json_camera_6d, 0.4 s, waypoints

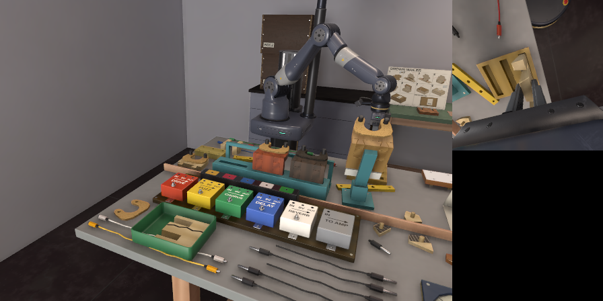R 612 -50 1295, -1 92 39, 45 -34 83, 20. Base. Camera 578, 1 -92 -38
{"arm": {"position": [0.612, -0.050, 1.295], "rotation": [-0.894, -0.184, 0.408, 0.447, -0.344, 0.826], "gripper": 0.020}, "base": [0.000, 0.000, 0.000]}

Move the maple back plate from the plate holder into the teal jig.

{"arm": {"position": [0.571, -0.085, 1.271], "rotation": [-0.894, -0.183, 0.408, 0.447, -0.343, 0.826], "gripper": 0.009}, "base": [0.000, 0.000, 0.000]}
